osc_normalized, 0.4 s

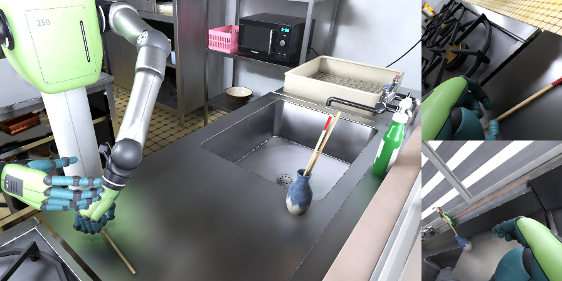R 599 -201 1044, 3 96 -29, 100 -3 1, 96, tips 15 -12 123, 21 106 124, 4 106 125, -13 107 122, -28 104 102. L 523 -174 807, 0 1 -100, 6 100 1, 8, tips 17 -31 106, 18 -64 108, 7 -43 74, -10 -40 66, -21 -39 59. Camera 1131 -377 1418, -60 61 -51, 71 70 1

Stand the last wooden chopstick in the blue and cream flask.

[0.000, 0.000, 0.000, 0.000, 0.000, 0.000, -1.00, 0.000, 0.000, 0.000, 0.000, 0.000, 0.000, 0.000, 0.000, 0.000, 0.000, 0.000, 0.000, 0.000, 0.000, 0.000, 0.005, 0.034, -0.023, -0.011, -0.008, -0.028, 0.83, 0.000, 0.000, 0.000, 0.000, 0.000, 0.000, 0.000, 0.000, 0.000, 0.000, 0.000, 0.000, 0.000, 0.000, 0.000]
